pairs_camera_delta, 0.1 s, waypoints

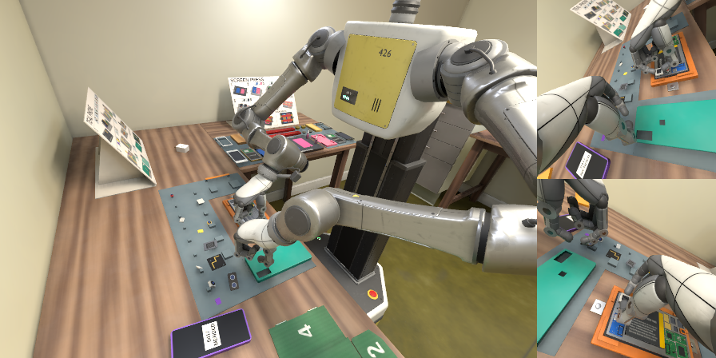R -51 135 720, 1 91 41, -90 19 -40, 4, tips 17 36 122, 19 65 124, 7 48 74, -11 44 66. L -31 189 583, -8 84 54, 86 33 -39, 2, tips 17 -37 122, 19 -65 124, 7 -47 80, -11 -44 71. Base. Camera 528, 7 -84 -54

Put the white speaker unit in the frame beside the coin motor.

R: position x=-1 y=+4 z=+4 rotation rx=-1.1 ry=+0.0 rz=-2.6 grip=-4 thumb thumb_x=+0 thumb_y=+3 thumb_z=-1 index index_x=+0 index_y=-3 index_z=+0 middle middle_x=+0 middle_y=+0 middle_z=+0 ring ring_x=+0 ring_y=+0 ring_z=+0 | L: position x=+0 y=+0 z=+0 rotation rx=+0.0 ry=-0.3 rz=-0.5 grip=-1 thumb thumb_x=+0 thumb_y=+0 thumb_z=+0 index index_x=+0 index_y=+0 index_z=+0 middle middle_x=+0 middle_y=+0 middle_z=+0 ring ring_x=+0 ring_y=+0 ring_z=+0 | base forward=+0 left=+0 turn_left=+0.0
